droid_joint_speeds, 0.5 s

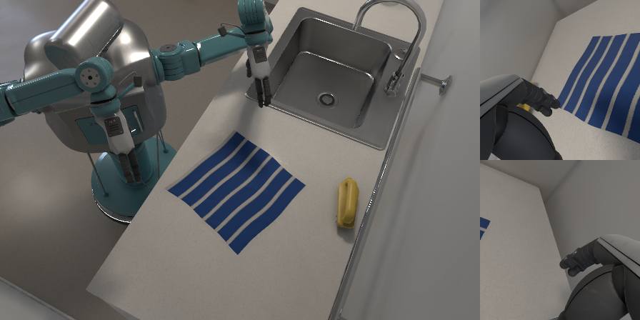R joints 149 2 -84 77 -85 97 -104, 492 55 251, 0 0 -100, 100 0 0, 96, tips 15 -12 123, 21 106 124, 4 106 125. L joints -54 81 130 120 104 -109 24, 331 447 191, 0 0 -100, -100 0 0, 96, tips 15 12 123, 21 -106 124, 4 -106 125. Torso joints 164. Camera 1051 122 1109, -47 19 -86, 33 94 3

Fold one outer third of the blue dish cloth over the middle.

[-0.16, 0.08, 0.04, 0.24, -0.08, -0.24, -0.18, 0.17, 0.000, 0.024, 0.003, 0.000, -0.027, 0.003, 0.000, -0.026, 0.000, 0.14, -0.11, -0.27, 0.11, 0.06, 0.19, -0.05, 0.18, 0.000, -0.024, 0.003, 0.000, 0.027, 0.003, 0.000, 0.027, 0.000, -0.002]
